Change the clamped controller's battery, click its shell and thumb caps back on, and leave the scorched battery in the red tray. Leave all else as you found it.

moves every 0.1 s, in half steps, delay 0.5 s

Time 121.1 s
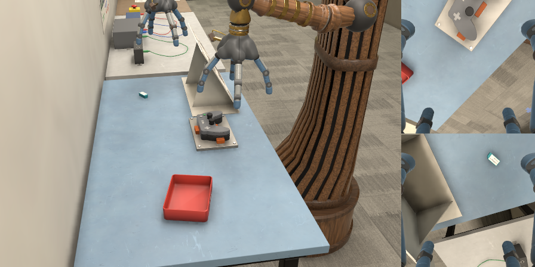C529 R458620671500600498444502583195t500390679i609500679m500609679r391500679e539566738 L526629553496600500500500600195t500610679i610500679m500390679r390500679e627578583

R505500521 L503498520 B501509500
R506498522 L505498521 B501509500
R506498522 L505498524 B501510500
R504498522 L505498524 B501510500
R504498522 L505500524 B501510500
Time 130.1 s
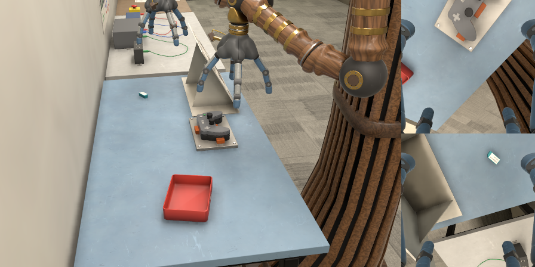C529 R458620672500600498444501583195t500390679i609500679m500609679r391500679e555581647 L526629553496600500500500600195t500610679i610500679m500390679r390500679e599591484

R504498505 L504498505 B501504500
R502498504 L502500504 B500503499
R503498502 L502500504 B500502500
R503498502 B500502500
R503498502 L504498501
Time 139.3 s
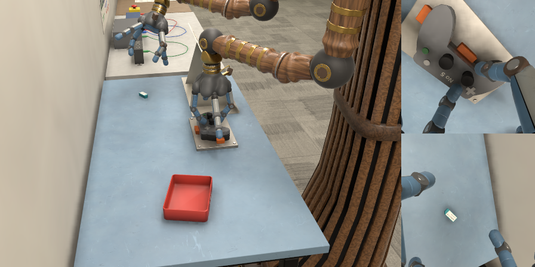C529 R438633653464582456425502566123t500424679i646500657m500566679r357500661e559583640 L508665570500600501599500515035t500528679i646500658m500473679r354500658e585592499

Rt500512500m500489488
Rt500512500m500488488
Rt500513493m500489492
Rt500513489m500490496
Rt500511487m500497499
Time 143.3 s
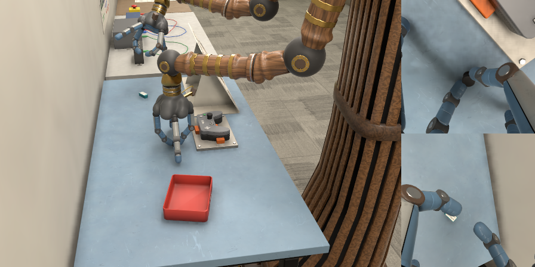C529 R438633653464582456425502566033t500474663i646500657m500526663r354500657e559583640 L476678554501600500599499515013t500516678i616500677m500484678r384500677e570588512

hold
L502500497
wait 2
Lt500483490m499525484
Lt500498499m500503499
Lt500501500m500499500
Lt500501500m500499500
Lt500502499m500499499
Lt500502499m500498499
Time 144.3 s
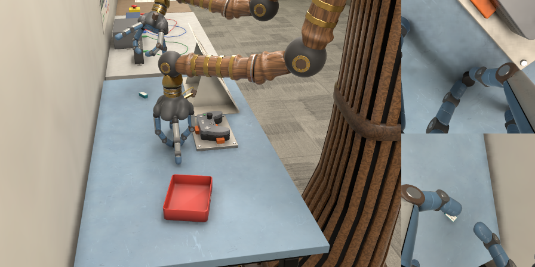C529 R438633653464582456425502566033t500474663i646500657m500526663r354500657e559583640 L476678554500600500599500515013t500516678i616500677m500484678r384500677e570589511

Lt500509500i511500494m500491500r489500494
Lt500515500i517500491m500484500r483500491
Lt500512501i520500488m500487501r480500488
Lt500506501i516500489m500492501r484500489
Li514500490m500498501r486500490
Li510500492r490500492
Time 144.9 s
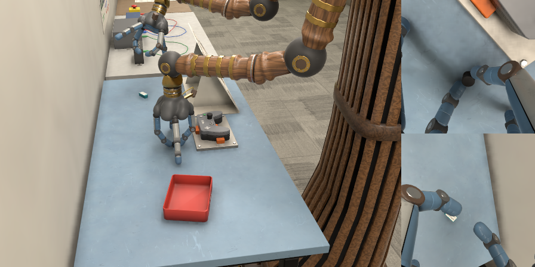C529 R438633653464582456425502566033t500474663i646500657m500526663r354500657e559583640 L476679554500600500599500515019t500520678i616500677m501481678r384500677e570589511

L501494498
L501484498
L504468501
L509450504i501500499r499500499
L519436514
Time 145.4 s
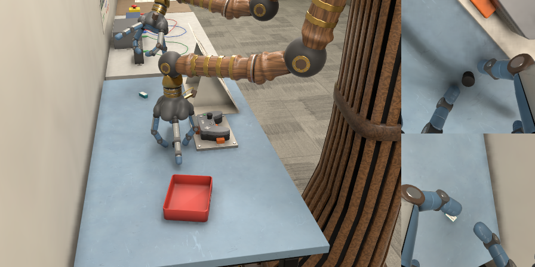C529 R438633653464582456425502566033t500474663i646500657m500526663r354500657e559583640 L476679554500600500599500515046t500533679i641500661m501467679r359500661e570589511

L539434531
L557440548
L567452558
L570466563
L574478565
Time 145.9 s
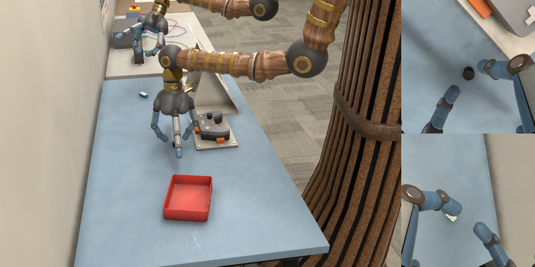C529 R438633653464582456425502566033t500474663i646500657m500526663r354500657e559583640 L476672555499600500599500515046t500533679i645500658m501467679r355500658e571589510

L573490563
L563504556
L548520540
L528536520
L510540507
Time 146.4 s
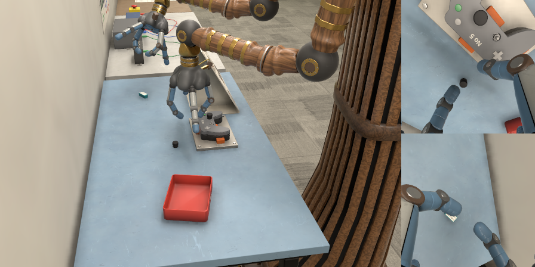C529 R438633653464582456425502566033t500474663i646500657m500526663r354500657e559583640 L493656570499600500599501515046t500533679i646500657m501467679r354500657e579591507

L503532500
L501520498
hold
hold
hold
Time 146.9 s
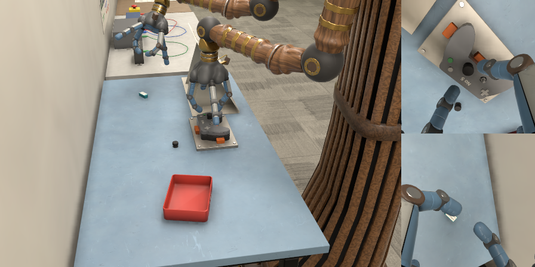C529 R438633653464582456425502566033t500474663i646500657m500526663r354500657e559583640 L506662581500600500599500515046t500533679i646500657m501467679r354500657e580591508

hold
Lt500494500m499506500
L502500497
Lt500494500m500506500
Lt500494500m500506500
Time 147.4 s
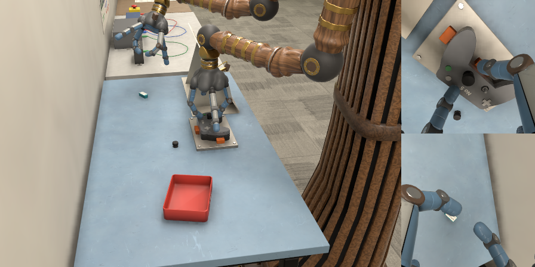C529 R438633653464582456425502566033t500474663i646500657m500526663r354500657e559583640 L506665581500600500599500515046t500533679i646500657m501467679r354500657e580591507

Lt500494500m500506500
Lt500494500m500506500
Lt500494499m500506499
Lt500494499m500506499
Lt500494500m500506500
Lt500500499m500505500
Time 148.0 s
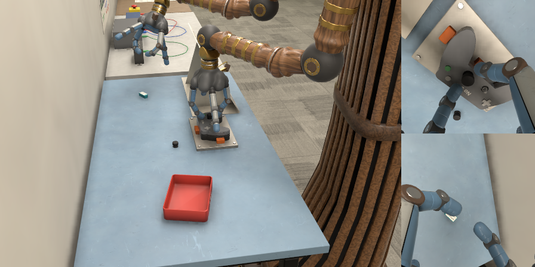C529 R438633653464582456425502566033t500474663i646500657m500526663r354500657e559583640 L506666581500600500599500515033t500526679i646500657m500473679r354500657e580591507

Lt500495497i499500501m500507496r501500501
Lt500483489i494500505m500524484r506500505
Lt500472481i492500506m500537471r508500506
Lt500469478i492500506m500540467r508500506
L501492498t500470479i492500506m500540468r508500506
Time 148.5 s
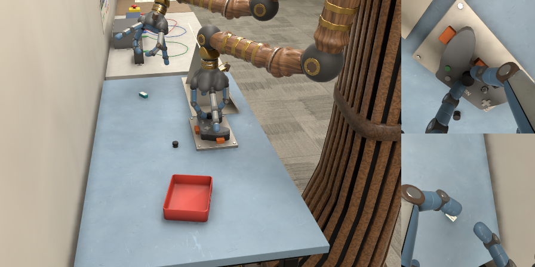C529 R438633653464582456425502566033t500474663i646500657m500526663r354500657e559583640 L506666581500600500599500515017t500518680i646500657m500481679r354500657e580591507

L501482498i492500506r508500506
L500470497i492500505r508500505
L492462494i492500505r508500505
L473466486i492500505r508500505
L446480476i492500505r508500505
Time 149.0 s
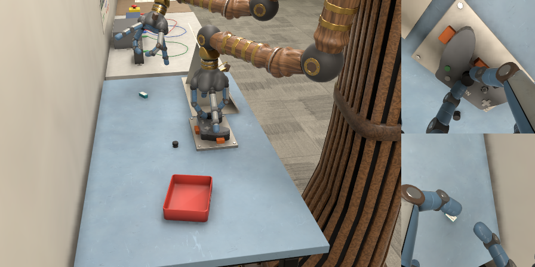C529 R438633653464582456425502566033t500474663i646500657m500526663r354500657e559583640 L506666581500600500599500515013t500516678i638500663m500484678r362500663e580591507

L426500466i492500504r508500504
L413518460i491500504r509500504
L412534458
L419548461e456484537
L438558470
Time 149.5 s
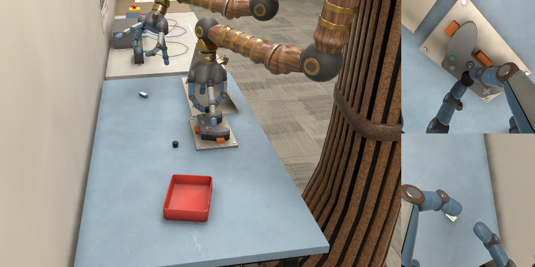C529 R438633653464582456425502566033t500474663i646500657m500526663r354500657e559583640 L503658580499600501599500515013t500516678i628500671m500484678r373500671e579591508

L463564483
L484558488
L496538495
L502520497
hold
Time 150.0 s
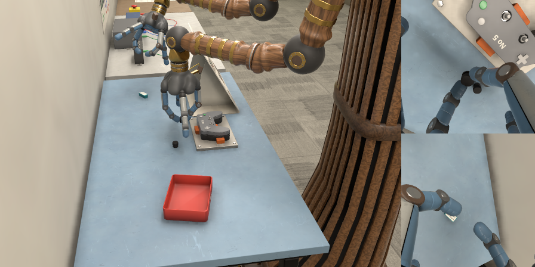C529 R438633653464582456425502566033t500474663i646500657m500526663r354500657e559583640 L479665570501600500599499515013t500516678i617500676m500484678r383500676e569587516

L504502498
hold
hold
Lt500483490m500524484
Lt500498499m500503499
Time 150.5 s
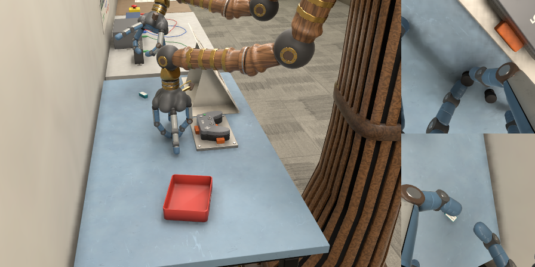C529 R438633653464582456425502566033t500474663i646500657m500526663r354500657e559583640 L474678568500600500599500515013t500516678i616500676m500484678r384500676e564585519

Lt500501500m500499500
Lt500501500m500499500
Lt500502499m500499499
Lt500502499m500498499
Lt500509500i512500494m500491500r488500494
Lt500514500i520500489m500485500r480500489
Lt500518501i518500490m500482501r482500490
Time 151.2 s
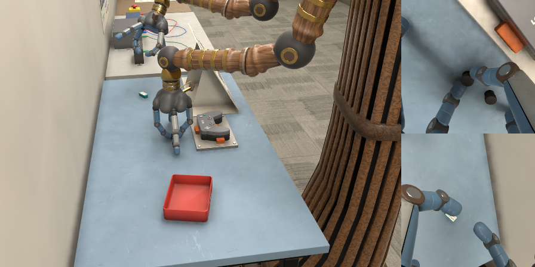C529 R438633653464582456425502566033t500474663i646500657m500526663r354500657e559583640 L474679568500600500599500515017t500518679i616500676m500482679r384500676e564586519

Lt500518501i515500490m500481501r485500490
Lt500515501i512500491m500484501r488500491
Lm500489500
Li506500495r494500495
hold
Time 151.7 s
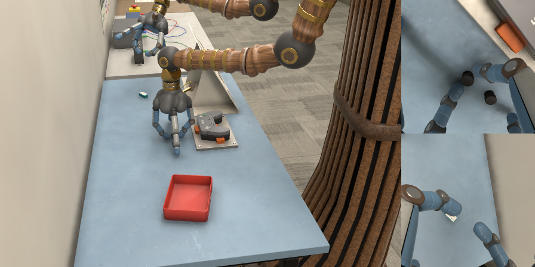C529 R438633653464582456425502566033t500474663i646500657m500526663r354500657e559583640 L474679568500600500599500515033t500527678i626500672m500474678r374500672e564586519

hold
hold
L501492498
L501482498
L506466499
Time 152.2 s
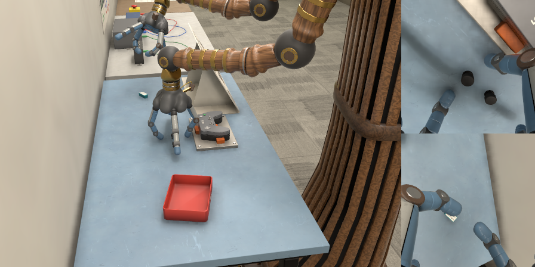C529 R438633653464582456425502566033t500474663i646500657m500526663r354500657e559583640 L474679568500600500599500515074t500547679i644500659m500453679r356500659e564586519

L510444500
L526430504
L554428514
L578440519
L592460522
L594486523
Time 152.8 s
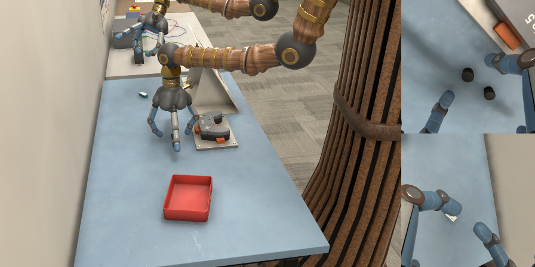C529 R438633653464582456425502566033t500474663i646500657m500526663r354500657e559583640 L474675568500600500599500515075t500547679i645500658m500452679r355500658e565586518

L582514520
L561536514500500497500
L533552506
L510552500
L503538500
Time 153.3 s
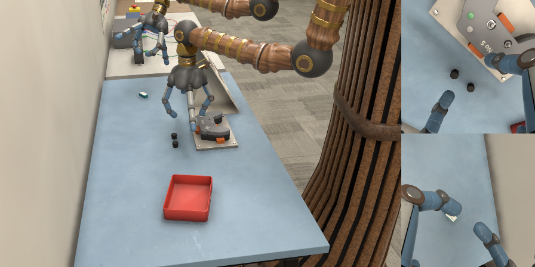C529 R438633653464582456425502566033t500474663i646500657m500526663r354500657e559583640 L492658573499600501599501515075t500548679i646500658m500452679r354500658e578590508

L503520500
L502506497
hold
hold
hold
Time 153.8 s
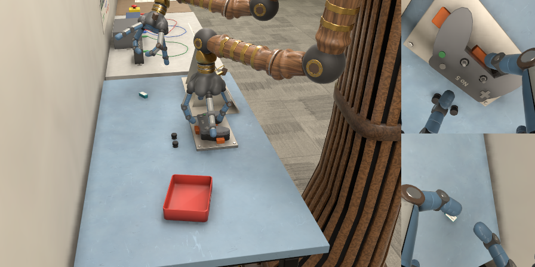C529 R438633653464582456425502566033t500474663i646500657m500526663r354500657e559583640 L503669575500600500599500515075t500548679i646500658m500452679r354500658e581591506

L501500498t500494499m500504500
hold
Lt500494500m500504500
Lt500496500m500504500
Lt500496500m500504500
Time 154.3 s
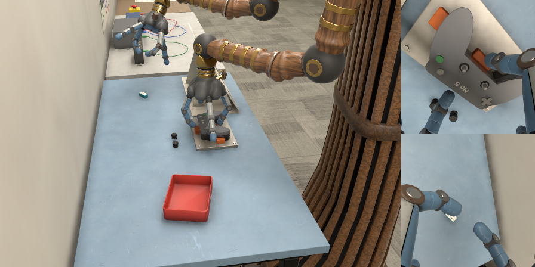C529 R438633653464582456425502566033t500474663i646500657m500526663r354500657e559583640 L503671575500600500599500515075t500548679i646500658m500452679r354500658e581591506

Lt500495500m500504500
Lt500496500m500504500
Lt500501500m500504500
Lm500504500
Lm500504500
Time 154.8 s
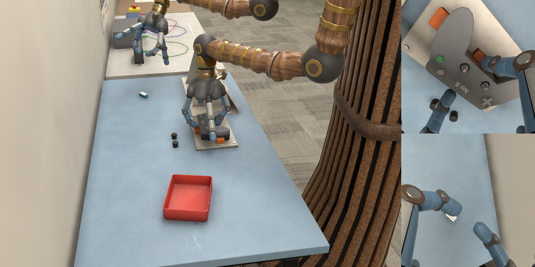C529 R438633653464582456425502566033t500474663i646500657m500526663r354500657e559583640 L503671575500600500599500515063t500540679i646500658m500457679r354500658e581591506

Lm500505500
Lt500495499m500506498
Lt500483493i495500505m500523489r505500505
Lt500472486i492500506m500537477r508500506
R503498492 L504494498t500470483i492500506m500542473r508500506
R504496484502498501500 L504484498t500470484i492500506m500542473r508500506
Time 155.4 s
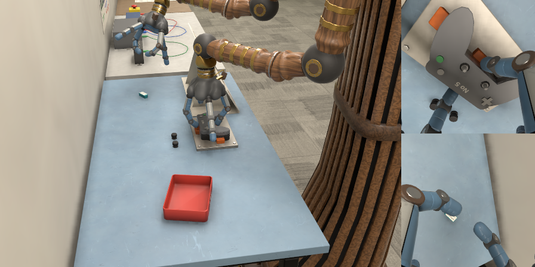C529 R438633653464582456425502566033t500474663i646500657m500526663r354500657e559583640 L503671575500600500599500515056t500540679i646500658m500464679r354500658e581591506

R509496464504496501500 L501468498i492500506r508500506
R513504441507492500500 L502452497i492500505r508500505
R517512418513488499500 L505446489i492500505r508500505
R525520404517484500500 L512448474497498500500i492500505r508500505
R534526399520480500500 L521458451494494498500i492500505r508500505
R543528400521476498500 L534472426491492499500i491500505r509500505
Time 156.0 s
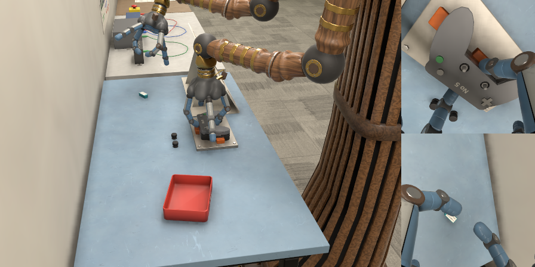C529 R438633652464582456425502566033t500474663i646500657m500526663r354500657e559584640 L503670575500600500599500515051t500536678i637500664m500465678r363500664e581591505

R549526405522474496500 L540482410490492500500
R557526411522474496500 L545490404490490500500i494500503r506500503
R562528414522474496500 L545496404490488500500e536498433
R566528419524472495500 L543502403487488501500e534496433
R569528424522470494500 L543502403486488499500e536494437
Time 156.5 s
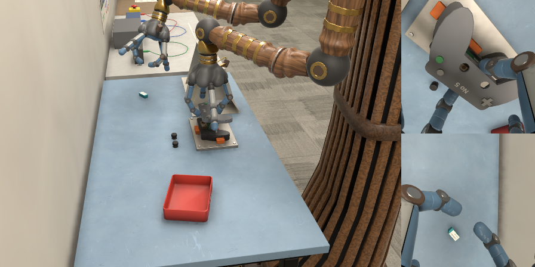C529 R444638630470588463417494555033t500474663i646500657m500526663r354500657e566588629 L505657569500600498599500517051t500536678i625500672m500465678r375500673e584592501

R574528428520470492500 L543504403486486499500e537490438
R578528430519472491500 L542506404486486502500
R581528432519472491500 L543506406485486504500
R584528438517474490500 L543506406483486503500
R585528440515476489500 L542508407484486501500
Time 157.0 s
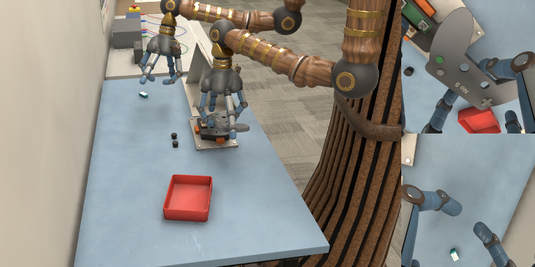C529 R460646605481595477405488529033t500474663i646500657m500526663r354500657e577591617 L516654543499599489596504527051t500536678i617500677m500466678r383500677e595592481

R581528445513478492500 L542508407486486502500e540476445
R574528452509484494500 L542508407486486505500e539472442
R559524463506488495500e532498479 L543508406485488504500e543470447
R538518478504492495500 L542508407485488504500e544470453
R520512490 L541508409486488505500e546466454
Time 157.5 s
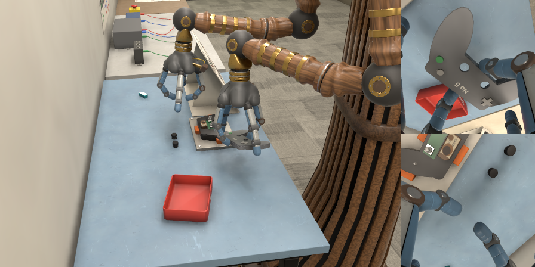C529 R482655587493599491400493500033t500474663i646500657m500526663r354500657e590592609 L528656515499597476592511538051t500536678i617500677m500466678r383500677e607587464

L542508407486490505500e547464455
R503500502 L542508407488490503500e546462457
R502498504500500500500 L542508407489490505500e546458460
L542508412491492506500e546458464
L536506423492494504500e539462469
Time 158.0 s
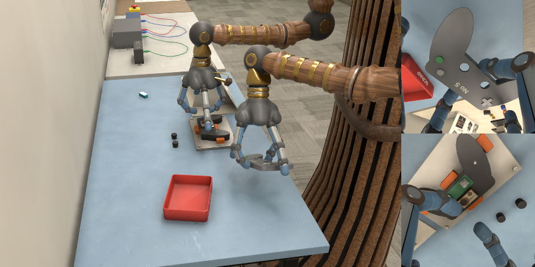C529 R500662575499600500401499485033t500474663i646500657m500526663r354500657e601592603 L539658488499593463586520548051t500536678i617500677m500466678r383500677e619579448

L529502439493496503500e529470477
L520500462e519480484
L511500481
hold
hold
